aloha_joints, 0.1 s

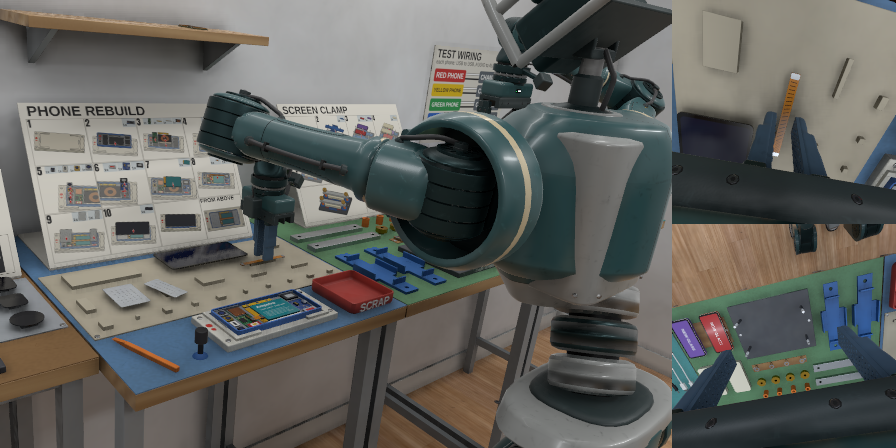R joints 126 68 -91 123 -60 109 -119, 312 -272 271, 0 0 -100, 0 100 0, 110. L joints 95 22 -109 76 -81 75 -38, 537 110 25, -1 0 -100, -100 0 1, 18. Torso joints 361. Base. Camera -346 793 460, 68 -67 -31, -67 -73 11
[1.651, 0.380, -1.900, 1.319, -1.414, 1.307, -0.671, 0.16, 2.202, 1.183, -1.586, 2.154, -1.039, 1.900, -2.083, 1.00, 0.361, 0.000, 0.000, 0.000]

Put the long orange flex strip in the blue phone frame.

[1.648, 0.380, -1.901, 1.320, -1.417, 1.302, -0.669, 0.16, 2.201, 1.184, -1.586, 2.154, -1.039, 1.900, -2.083, 1.00, 0.360, 0.000, 0.000, 0.000]
